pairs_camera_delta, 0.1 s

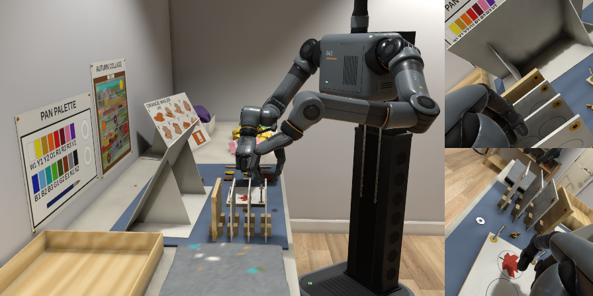R 95 94 1505, 2 97 24, -28 24 -93, 33, tips 17 13 110, 27 80 112, 6 44 75, -13 40 67. L 129 79 1192, 2 96 26, 100 0 -9, 22, tips 17 -27 124, 25 -66 125, 6 -66 125, -14 -66 121. Base. Camera 557, -2 -97 -26

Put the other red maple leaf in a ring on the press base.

R: position x=+18 y=-11 z=+48 rotation rx=+0.7 ry=-0.5 rz=-0.1 thumb thumb_x=+0 thumb_y=+0 thumb_z=+0 index index_x=+0 index_y=+0 index_z=+0 middle middle_x=+0 middle_y=+0 middle_z=+0 ring ring_x=+0 ring_y=+0 ring_z=+0 | L: position x=+0 y=+0 z=+0 grip=+1 thumb thumb_x=+0 thumb_y=+0 thumb_z=+0 index index_x=+0 index_y=+0 index_z=+0 middle middle_x=+0 middle_y=+0 middle_z=+0 ring ring_x=+0 ring_y=+0 ring_z=+0 | base forward=+0 left=+0 turn_left=+0.0
